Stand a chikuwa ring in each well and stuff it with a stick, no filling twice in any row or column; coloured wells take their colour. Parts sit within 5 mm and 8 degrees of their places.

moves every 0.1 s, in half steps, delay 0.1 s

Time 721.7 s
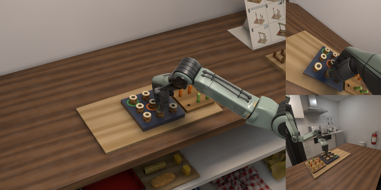C539 R520774574500600500459500591000t519545649i521570651m508553580r487550571e614735514

R500502500t500499500i500501500
Rt500499500i500501500
R500496500t500497500i499503500
R505478502t500493500i499506500m500500502r500499502
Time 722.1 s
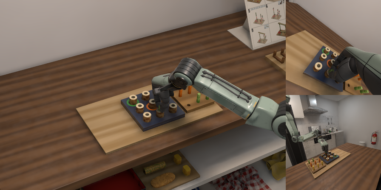C539 R520775574500600500459500591000t519543649i522571651m508553580r487550571e614735514

R514464509500498500500t500492500i499507500m500499506r500499505
R543474525500496500500i500504500r500499506
R572490541498496501500m500500506r500500505
R585498550498496501500m500500503r500500503
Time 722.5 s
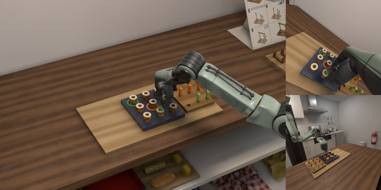C539 R524769577500600500458500591010t519535649i521578651m508552585r487548576e616735514

R588500551500496500500m500500503r500500502
R587502549502496499500
R584502548502496499500
R582500547
